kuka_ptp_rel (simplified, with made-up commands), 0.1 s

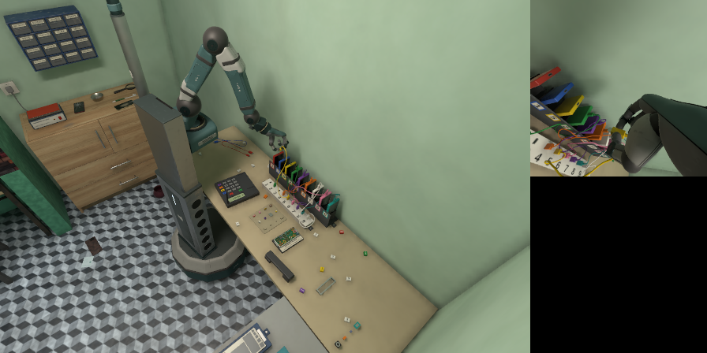R joints 56 22 142 -32 -41, 302 -375 314, -16 -45 -88, 91 -42 5, 0, tips 18 37 107, 19 59 108, 7 45 63. Torso joints 806. Base. Camera -541 -1028 1249, 51 46 -73, 68 -73 1

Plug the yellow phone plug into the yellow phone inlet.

PTP_REL {A1 -1.32, A2 4.05, A3 -1.54, A4 -3.58, A5 -4.68}
GRIP(0.0)
